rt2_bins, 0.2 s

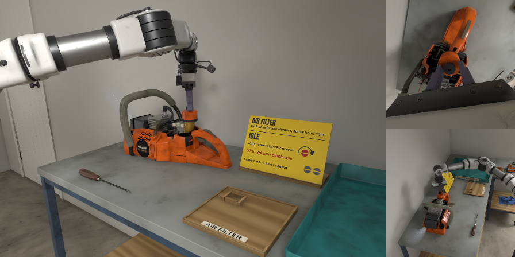R 825 224 204, 0 0 -100, -47 -88 0, 38. Base. Camera 356 -638 364, 47 85 -24, 87 -49 -4

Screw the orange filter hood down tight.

0 128 128 128 128 128 206 166 128 128 128
